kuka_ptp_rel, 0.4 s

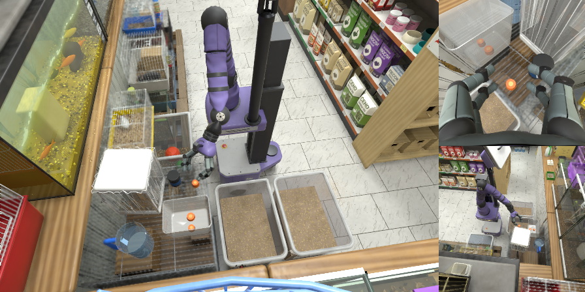R joints -57 14 24 127 82 -29 29, 262 490 961, 51 54 -67, 73 -69 0, 56, tips 18 -36 146, 18 35 147, -18 35 147, -18 -36 147. Torso joints 458. Camera 203 967 1828, -6 -56 -83, -99 13 -2

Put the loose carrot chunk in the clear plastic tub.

PTP_REL {A1 -0.20, A2 6.65, A3 0.01, A4 -0.58, A5 -10.40, A6 -3.08, A7 9.72}
GRIP(55.9)
